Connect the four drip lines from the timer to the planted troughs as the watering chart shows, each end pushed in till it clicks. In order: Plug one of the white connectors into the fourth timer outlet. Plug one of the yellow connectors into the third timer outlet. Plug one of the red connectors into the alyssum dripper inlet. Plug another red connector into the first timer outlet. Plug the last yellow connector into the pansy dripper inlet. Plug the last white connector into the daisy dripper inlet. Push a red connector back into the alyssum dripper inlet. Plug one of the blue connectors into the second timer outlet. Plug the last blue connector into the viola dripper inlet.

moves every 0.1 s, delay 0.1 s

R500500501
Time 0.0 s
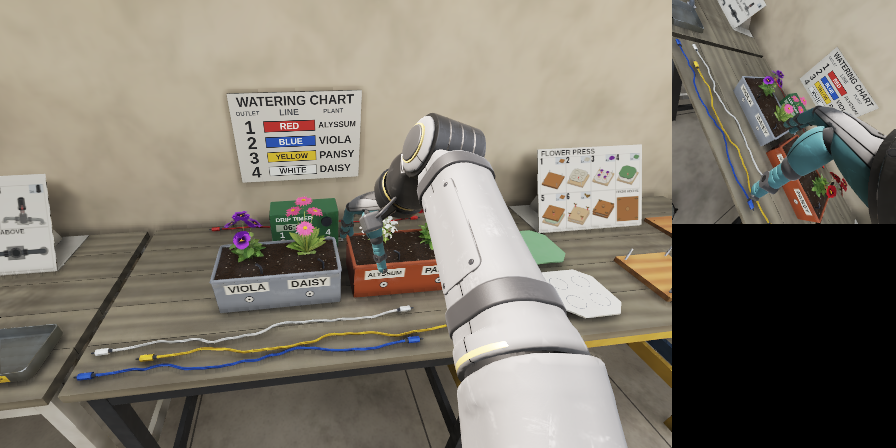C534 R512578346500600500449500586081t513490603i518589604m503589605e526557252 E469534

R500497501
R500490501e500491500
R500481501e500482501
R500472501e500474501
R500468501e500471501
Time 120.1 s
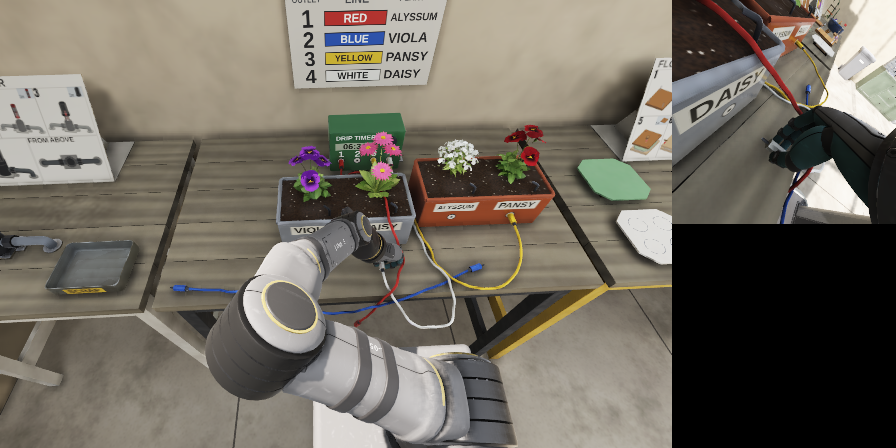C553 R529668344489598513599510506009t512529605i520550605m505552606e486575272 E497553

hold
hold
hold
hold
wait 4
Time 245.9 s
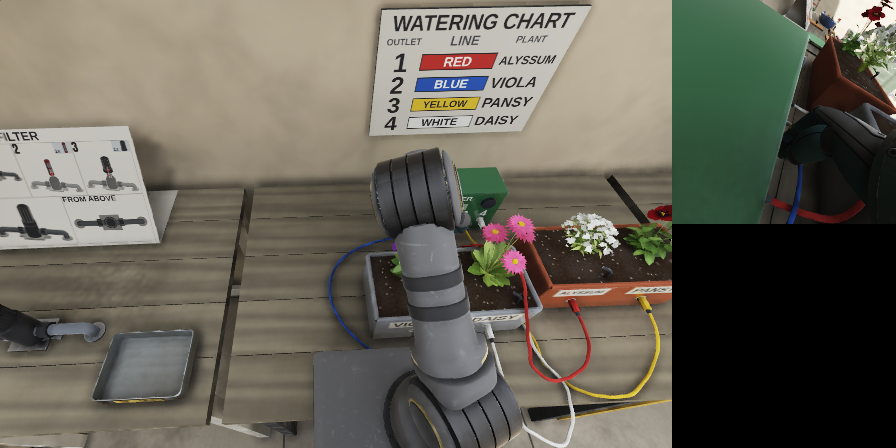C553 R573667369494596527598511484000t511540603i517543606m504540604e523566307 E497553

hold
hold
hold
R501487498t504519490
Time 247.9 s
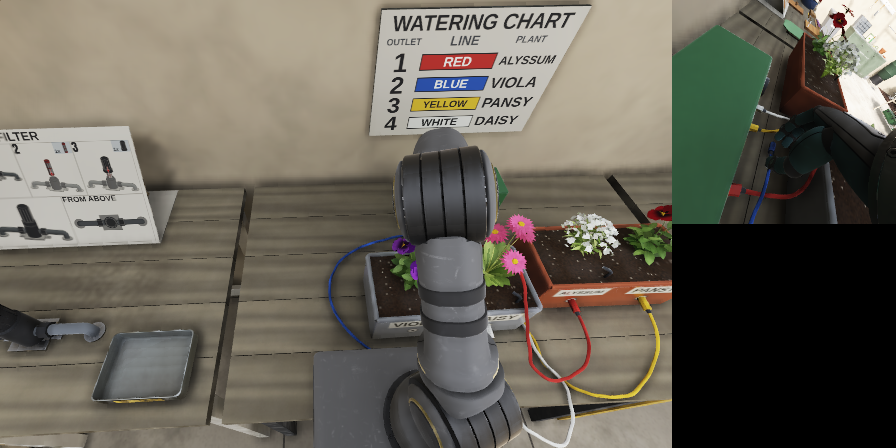C553 R573651364491598519590516459024t513521604i520558605m505558605e528559301 E497553

R504502497498524508500
R505501497498524508500
R505502498497524508500
R505502498497524508500
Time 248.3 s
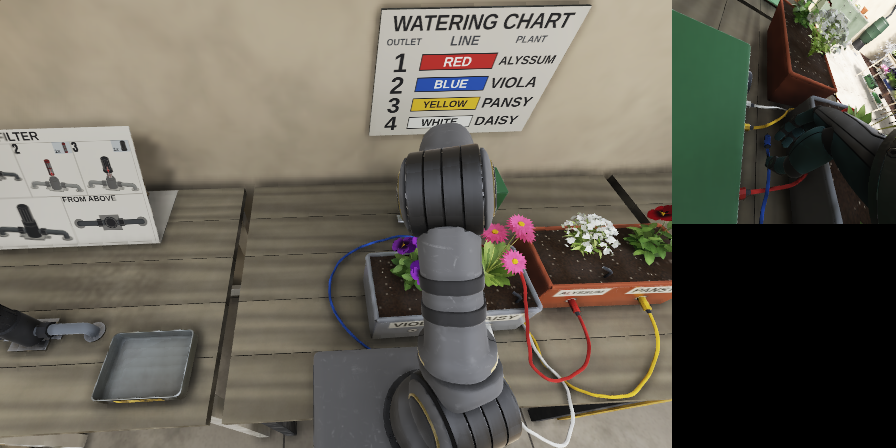C553 R574651363488597519576522439024t513521604i520558605m505558605e530562305 E497553

R505503498497524508500
R505503497497524508500
R506505497497524508500
R506508496497524508500
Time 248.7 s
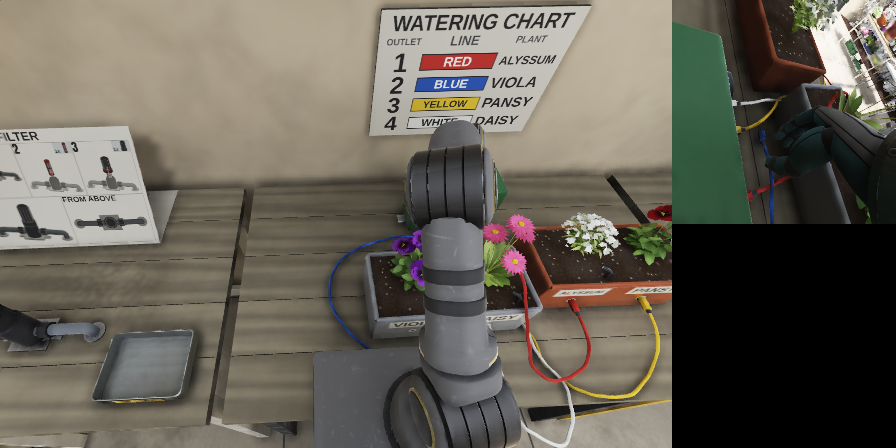C553 R575652363485597520556525421024t513521604i520558605m505558605e534566310 E497553

R507511496497523509500
R507512496496523509500
R508512496496523509500
R508512496496524509500
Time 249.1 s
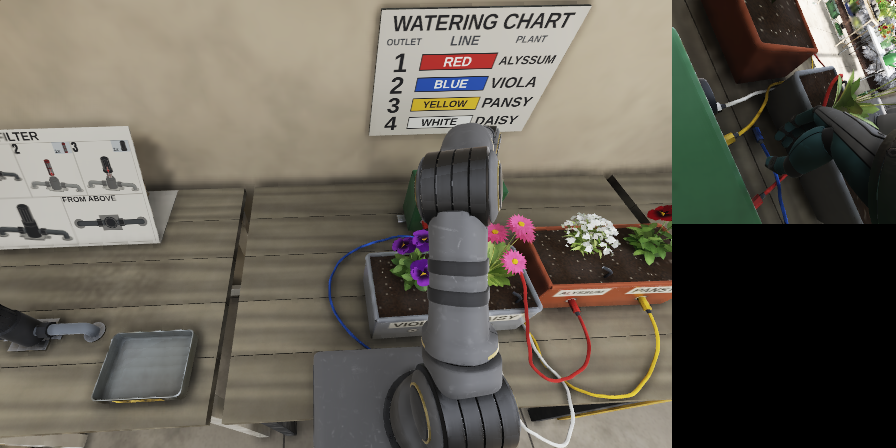C553 R577656361481596521528526407024t513521604i520558605m505558605e538571314 E497553

R507512496496524508500
R507512496497523508500
R506511496497521508500
R506510496497519507500
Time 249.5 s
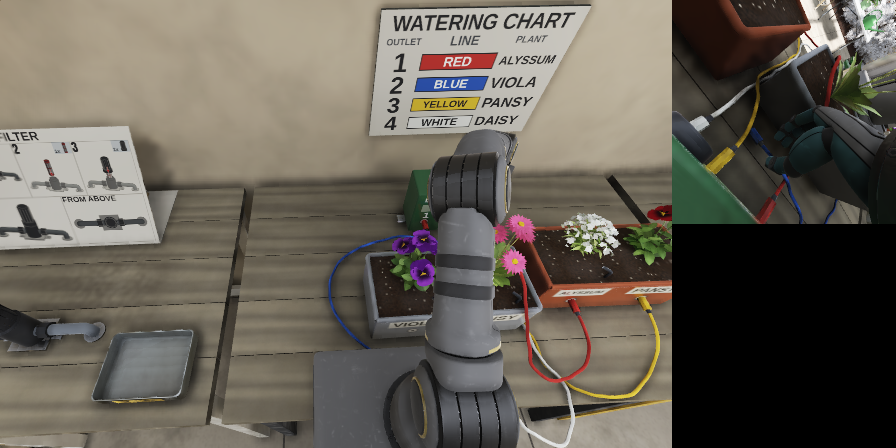C553 R579660360478595522505524403024t513521604i520558605m505558605e544575317 E497553

R505508497497516506500
R504507498498512505500
R503504499499508503500
hold
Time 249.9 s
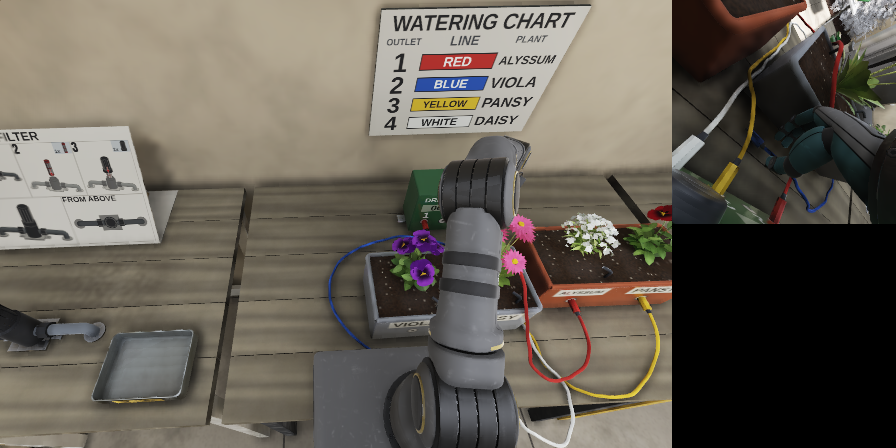C553 R580662359476594523489521403024t513521604i520558605m505558605e548578318 E497553

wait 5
R500500499
hold
hold
hold
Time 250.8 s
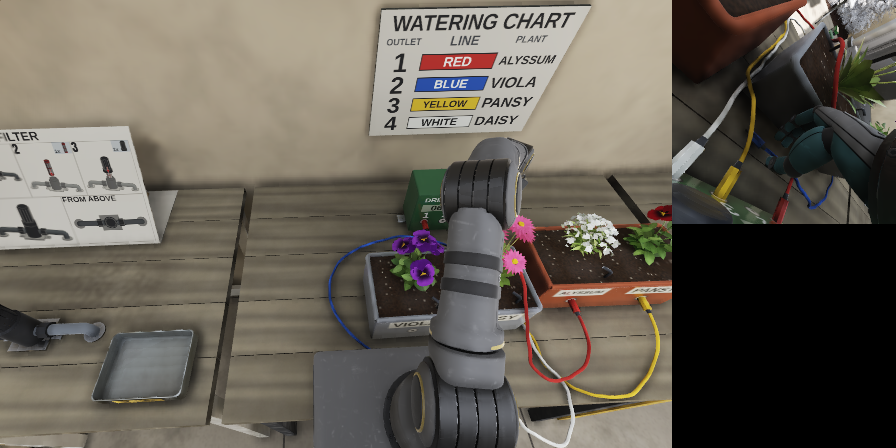C553 R581662359476594523487521403024t513521604i520558605m505558605e548578318 E497553

R500510497500500499500
R500521493499500498500
R501529492
R501530493499500498500
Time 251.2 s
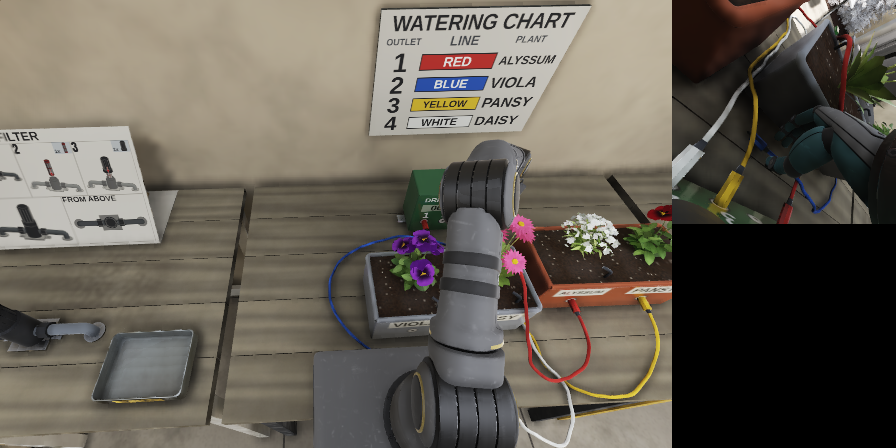C553 R581668357477595523488520403024t513521604i520558605m505558605e548580319 E497553

R502527496
R502523497
R502516498
hold
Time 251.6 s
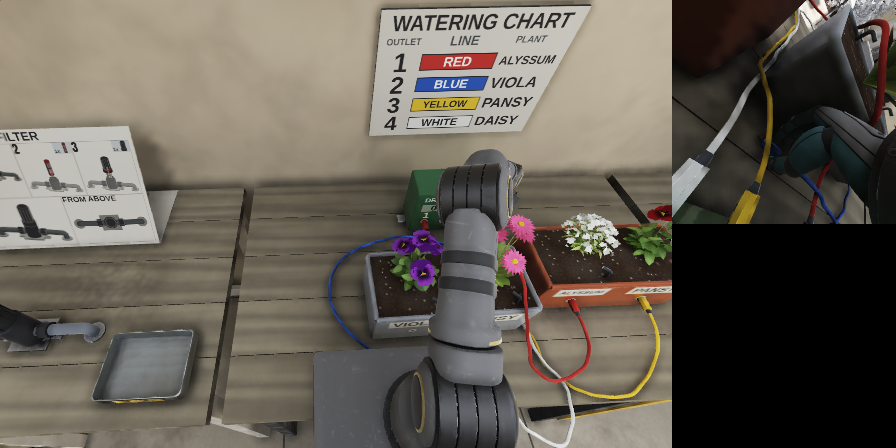C553 R581675356478595522488520403024t513521604i520558605m505557605e549583321 E497553

hold
hold
hold
R500500500t500503500i500498500m501498501
R500501500t500505500i500495500m500496500
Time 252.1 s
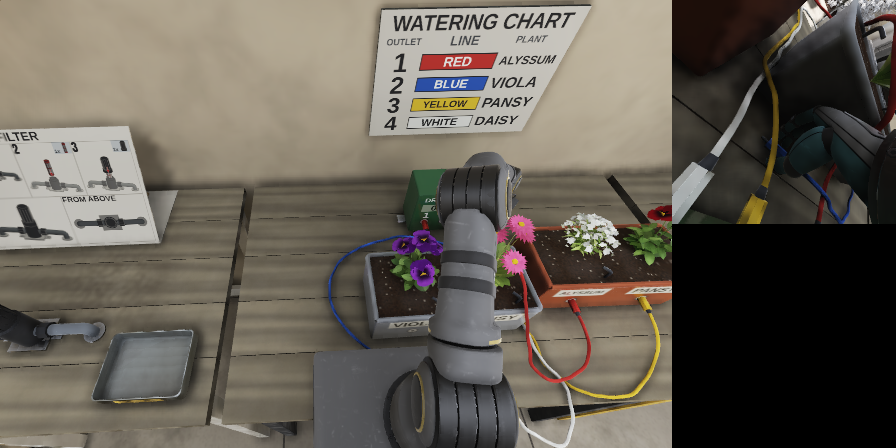C553 R581676356478595522488520403021t513522604i520557605m505556605e549584321 E497553

Rt500505500m500495500
R500500501t500504500i500495500m500495500
Rt499504500i500495500m500495500
Rt499499500i499500500m500495500
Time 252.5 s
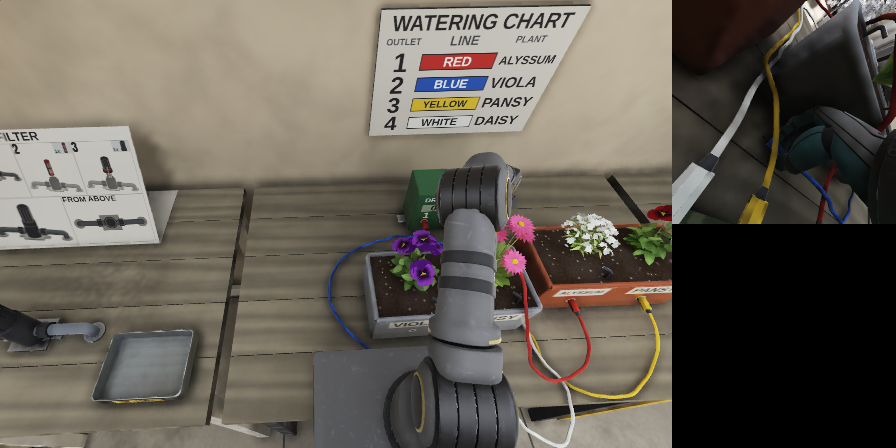C553 R581676357478595522488520403013t513526605i521552606m505550605e549584321 E497553

Rt500499500m500495500
Rt501506498i499497499m500499499
Rt501515495i499492498m500496497
Rt502522492i499489496m499493495
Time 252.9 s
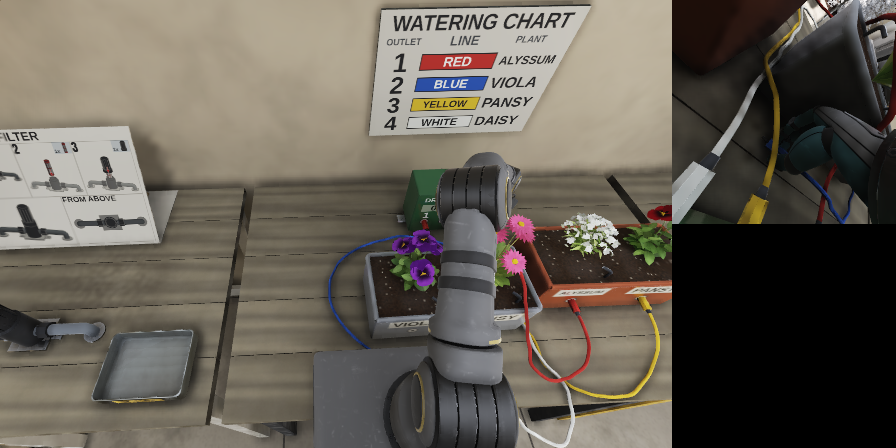C553 R581676357478595522488520403011t513527604i520551605m505549605e549584321 E497553

Rt502522492i499489496m499491495
hold
hold
Rm500491496
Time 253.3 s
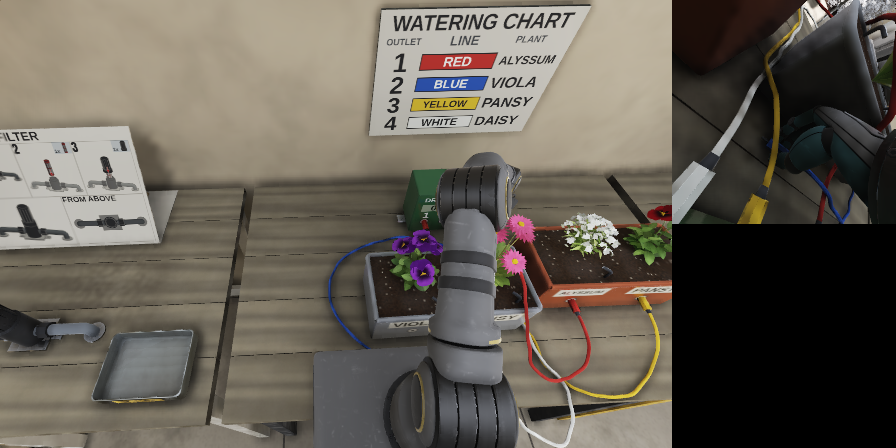C553 R581676357478595522488520403009t513528604i520550605m505549605e549584321 E497553

hold
hold
hold
hold
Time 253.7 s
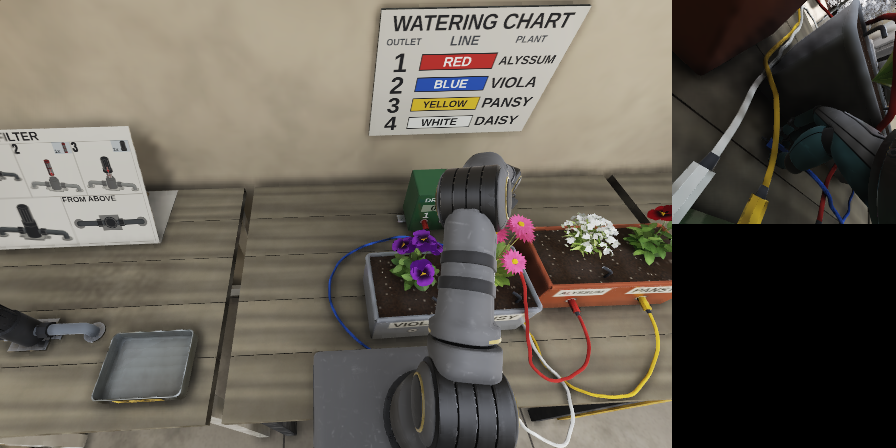C553 R581676357478595522488520403009t513528604i521550605m506549605e549584321 E497553

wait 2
R500498500
R497489501
R493480501500498499500
R490476503501494496500
R487478505501489493500
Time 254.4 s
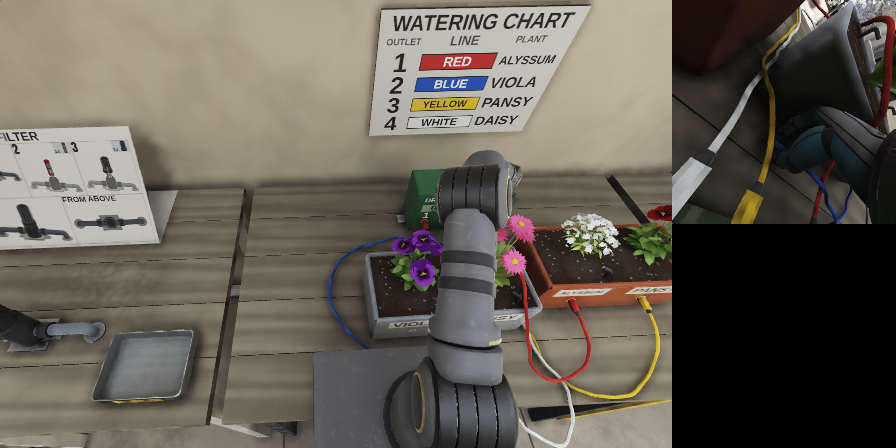C553 R580673357479595522489520403009t513528604i521550605m506549605e547581320 E497553

R487482506502484490500
R487485506502480489500
R489489506503478490500
R491492506503476492500
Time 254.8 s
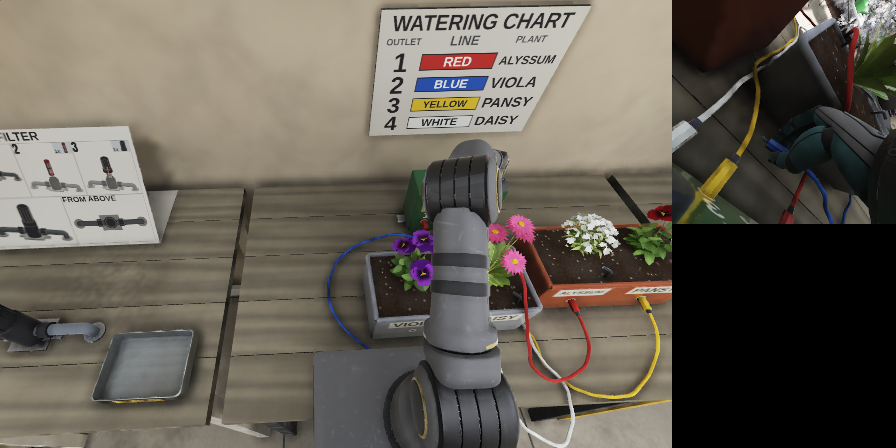C553 R576667359485597521508523403009t513528604i521550605m506549605e539576318 E497553

R493495505503476493500t504520492i497489496
R494496505503476493500
R494496504503476493500
R494496504504475493500
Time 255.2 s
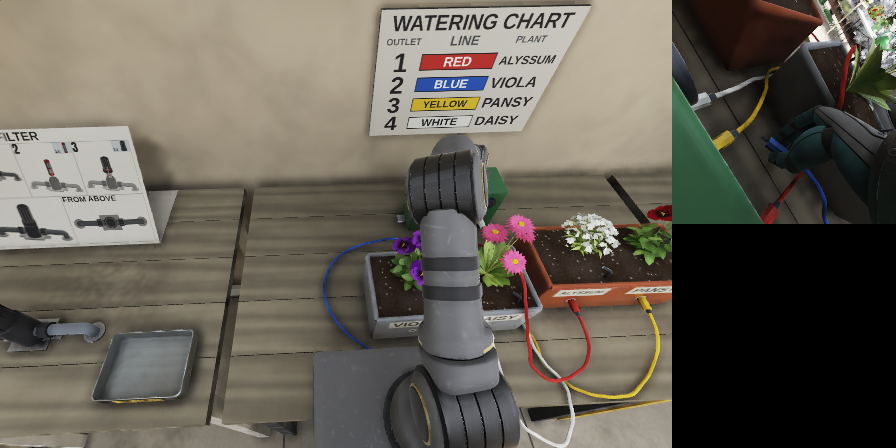C553 R574665360487597521538524411009t514528604i519551605m506549605e534573315 E497553

R494497504503475494500
R495498504503475494500
R497500504502476494500
R498500505502475494500
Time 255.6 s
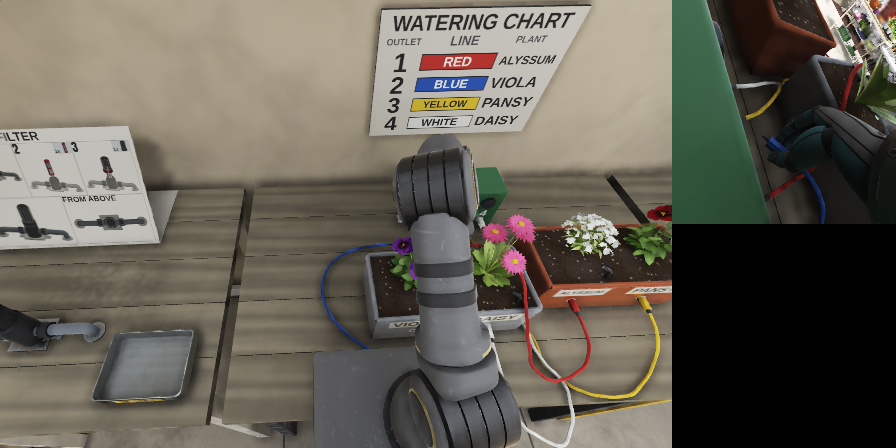C553 R572664362488597521559524423009t514528604i519551605m506549605e529569312 E497553

R499501505502475494500
R499501505502475494500
R499501505502475494500
R499502505502475494500
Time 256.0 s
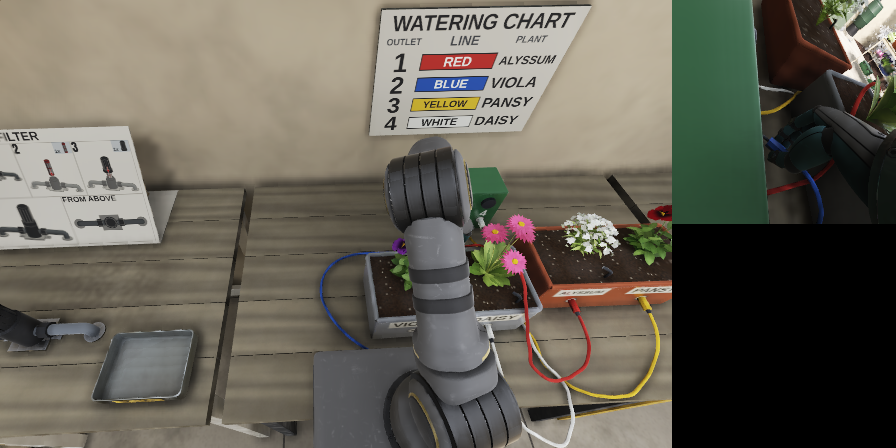C553 R572665363489597520579521442009t514528604i519551605m506549605e526567310 E497553

R499502505502475494500t501519493
R499502505503476495500
R500503504503476495500
R501505503503476495500
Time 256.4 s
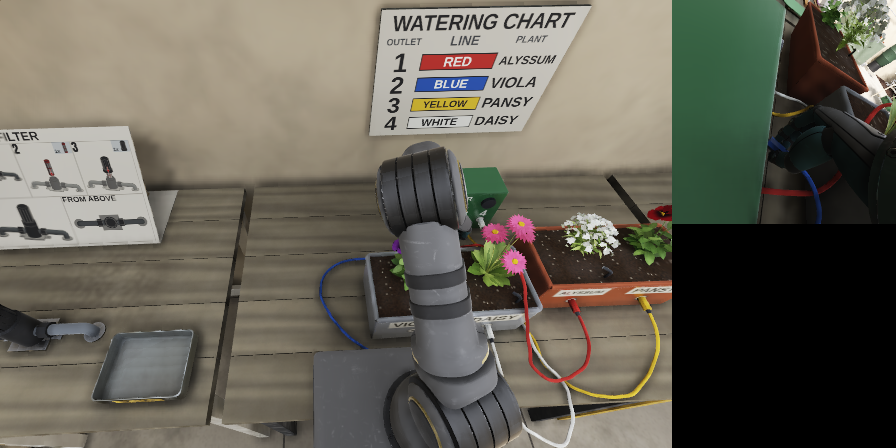C553 R572665365490598519593517466009t514528604i519551605m506549605e524566307 E497553

R502507503502477495500
R502507503502480496500
R502506503502483497500
R502504502502487498500
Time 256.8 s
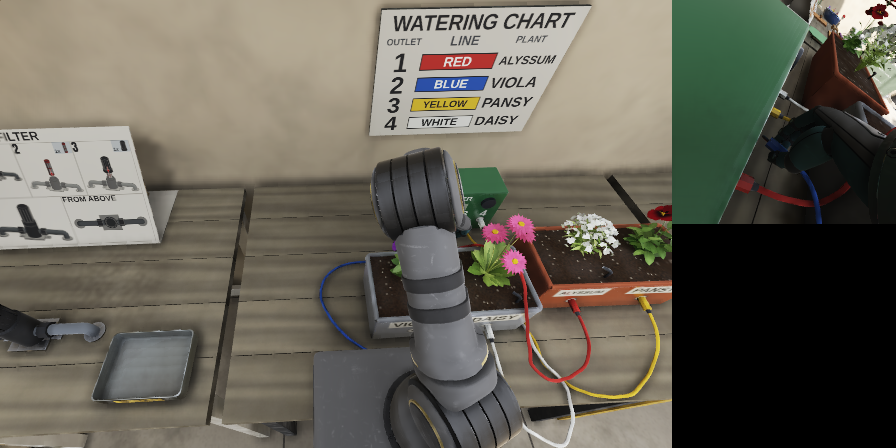C553 R572668366490598519599512492009t514528604i519551605m506548605e523565306 E497553

hold
R501501500501496499500
hold
R500500500
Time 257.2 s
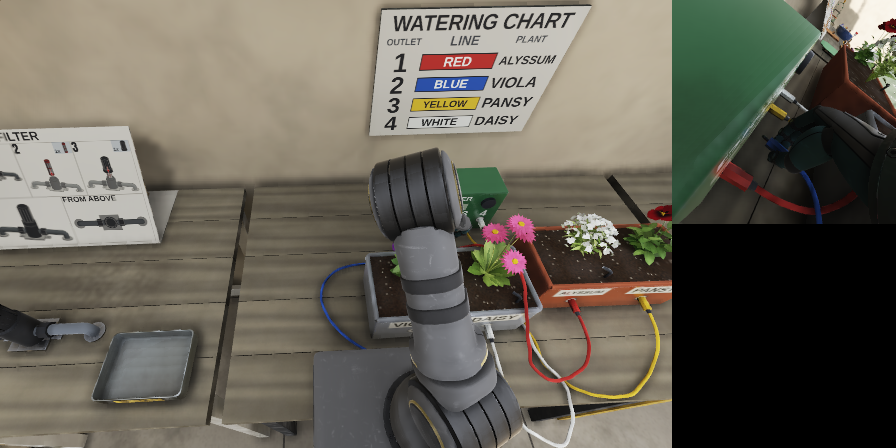C553 R572668366490597520599511499009t514528604i519551605m506548605e522565306 E497553

hold
Rt500520492
hold
hold
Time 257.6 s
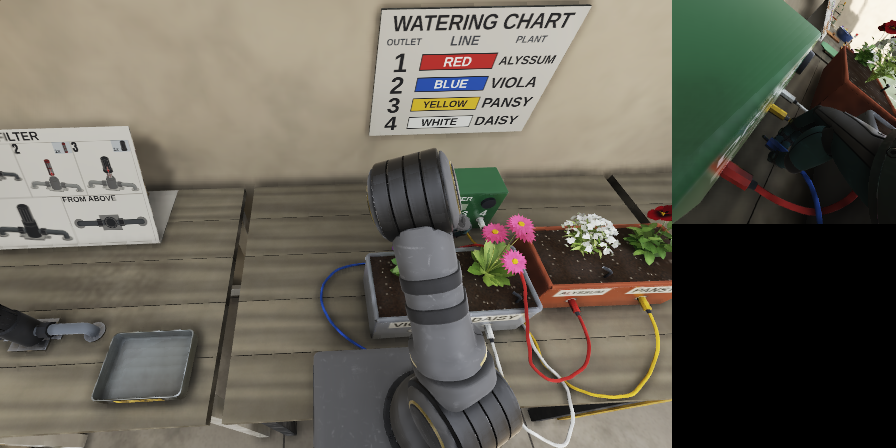C553 R572668366490597520599510499009t514528604i519551605m506548605e522565306 E497553

hold
hold
hold
hold
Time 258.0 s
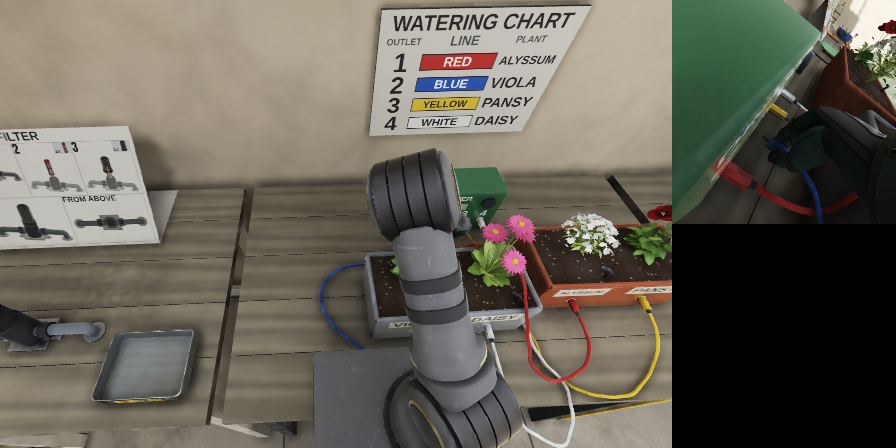C553 R572668366490597520599510499009t513528604i519551605m506548605e522565306 E497553

hold
hold
R501501502501497500500
R501501504503495500500
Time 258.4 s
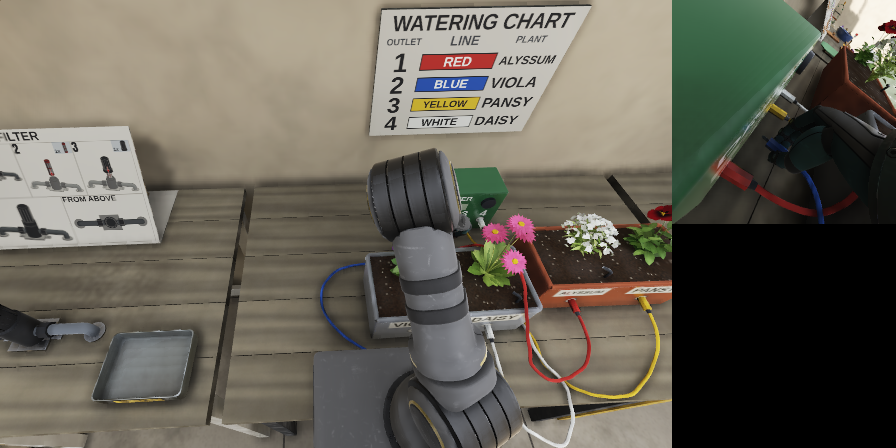C553 R572668366490597520599510500009t513528604i519551605m506548605e522565306 E497553

R502502506504494500500
R502502506504494500500
R501501506503495500500
R501501505
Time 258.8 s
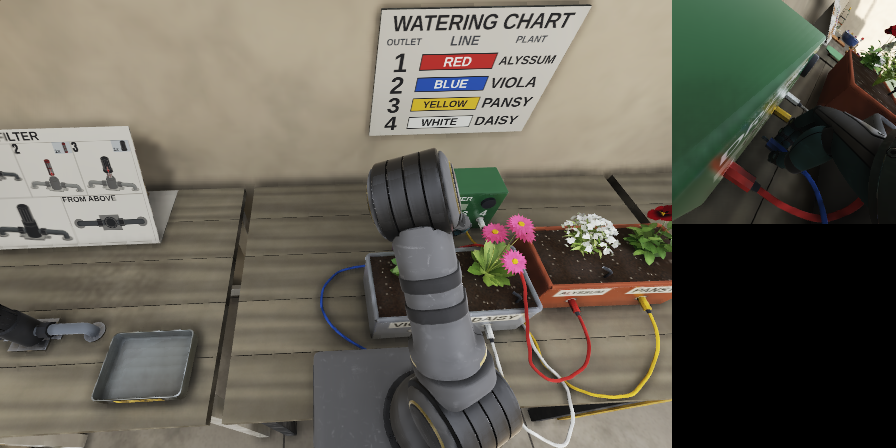C553 R573669368489597523599510506009t513528604i519551605m506548605e522566307 E497553

R501500505
R500500505
R500500505
R500500505
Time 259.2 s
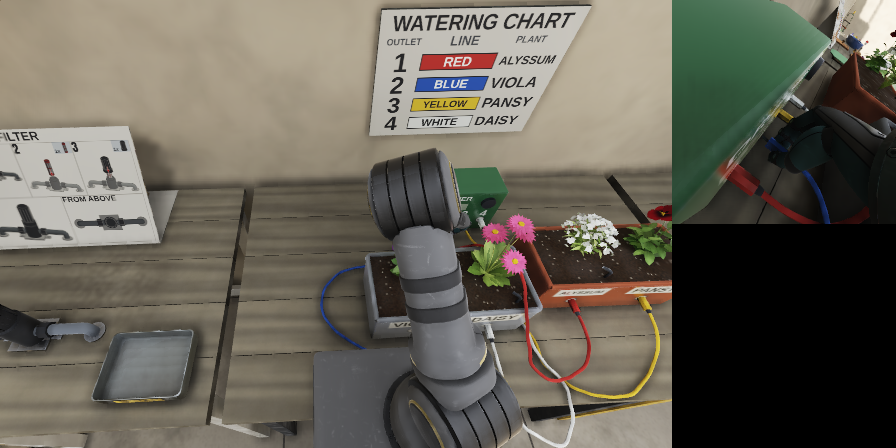C553 R573669369488596524599510508009t513528604i519551605m506548605e523566307 E497553

hold
hold
hold
hold
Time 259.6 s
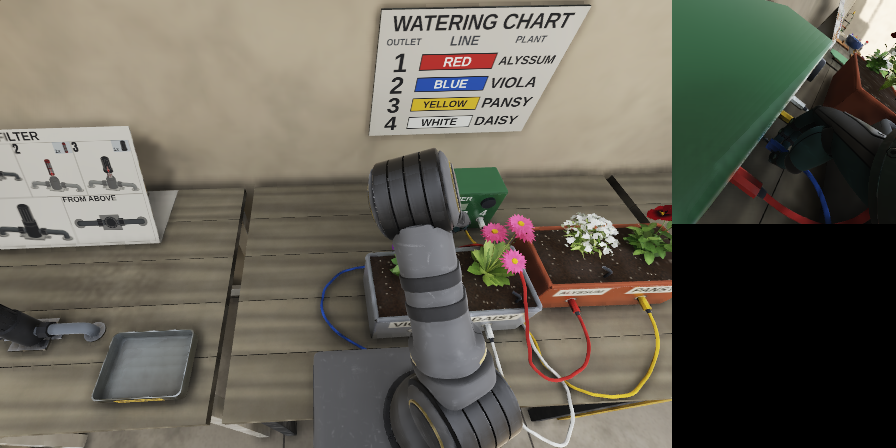C553 R573669370488596524599510507009t512528604i519551605m506548605e523566308 E497553

hold
R500500499
R500500497
R501501496
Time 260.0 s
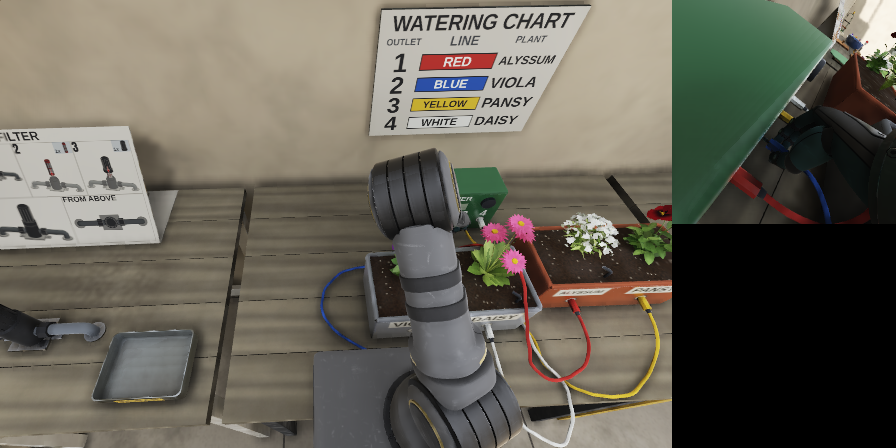C553 R573669370488596524599510508009t512528604i519551605m506548605e523566307 E497553

R502502497
hold
R502501500
R501500502
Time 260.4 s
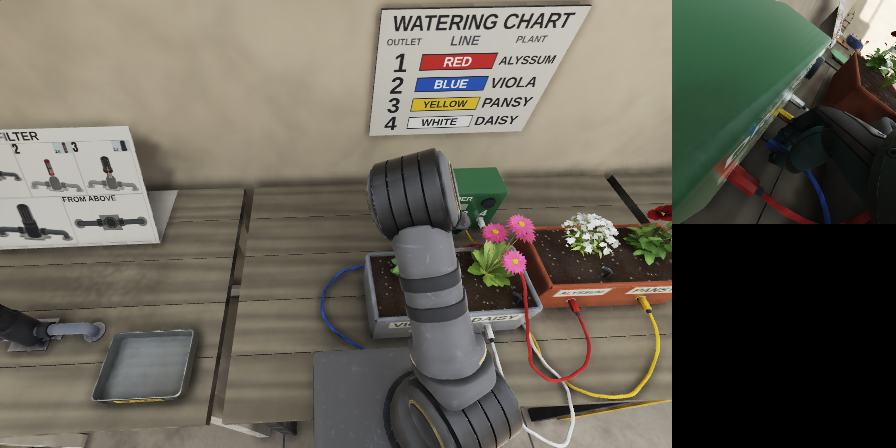C553 R573670369488596524599510508009t513528604i519551605m506548605e523566307 E497553

R501500504t500513496i500491497m499495498
R500500505
R500500505
Rt501515495
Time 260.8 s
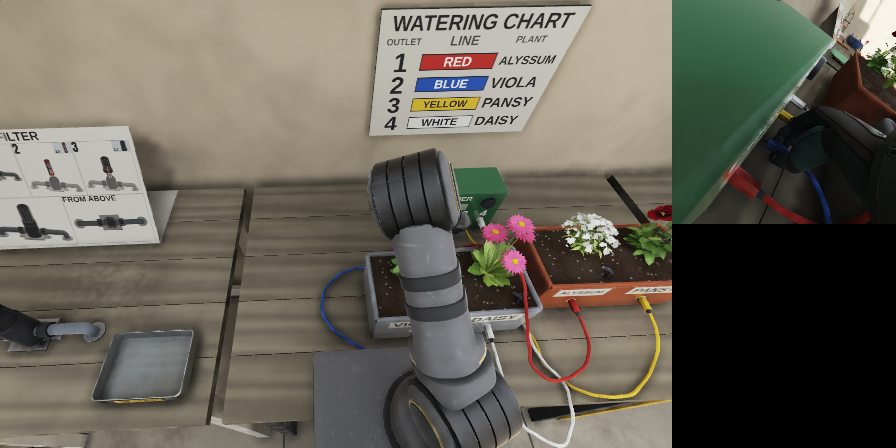C553 R573670370488596524599510507009t511527604i521550605m505549605e523567308 E497553

Rt503517494i498491497m500493497
Rt503520493i498490496m500492496
Rt504520492
hold
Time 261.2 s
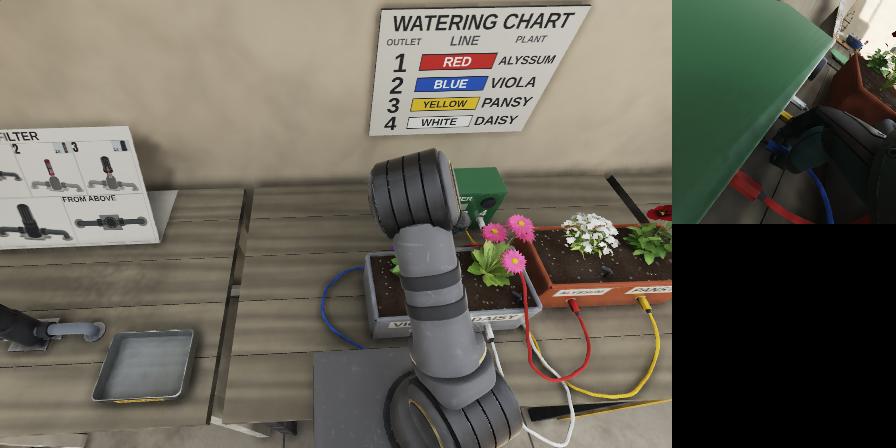C553 R573670370488597523599510507008t511528604i521550605m506548605e523567308 E497553

Ri497490496m499492496
hold
hold
R500500503t505521492i498488495m499491496
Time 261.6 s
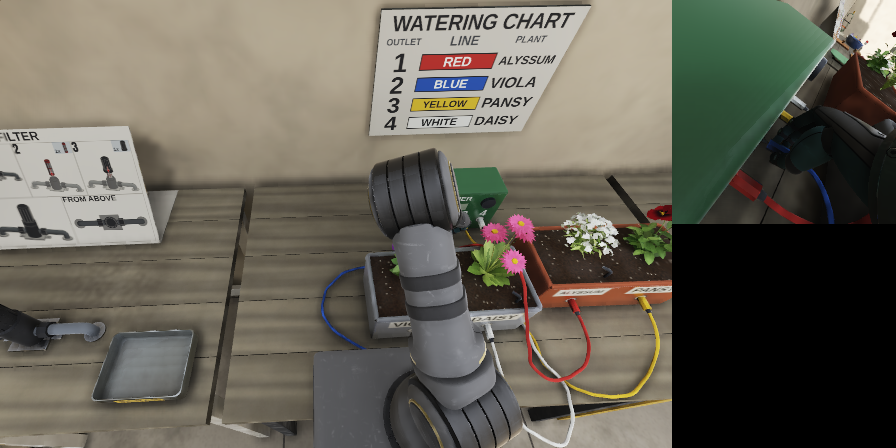C553 R573670370488597523599510507008t511528604i519550605m505548605e523567308 E497553

R500500504t505522491
hold
hold
hold
